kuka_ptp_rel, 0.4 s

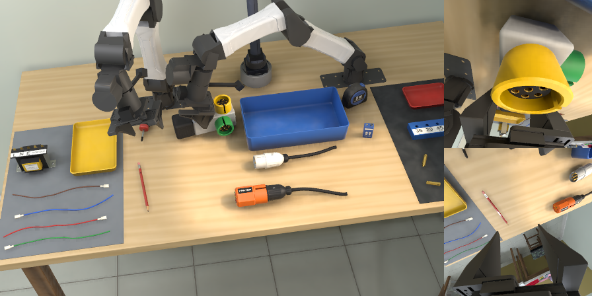R joints -16 2 88 78 73 -7, 343 -335 184, 26 23 -94, 8 96 25, 75. L joints 74 50 50 63 87 -8, 197 -187 44, 4 -30 -95, 99 13 0, 56. Camera 1383 -205 1250, -66 4 -75, 12 99 -6

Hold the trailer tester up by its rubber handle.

R: PTP_REL {A1 1.31, A2 -5.35, A3 0.02, A4 2.93, A5 -5.25, A6 -4.88}
L: PTP_REL {A1 0.00, A2 -11.62, A3 6.49, A4 -3.57, A5 5.67, A6 -12.48}
L: GRIP(45.7)
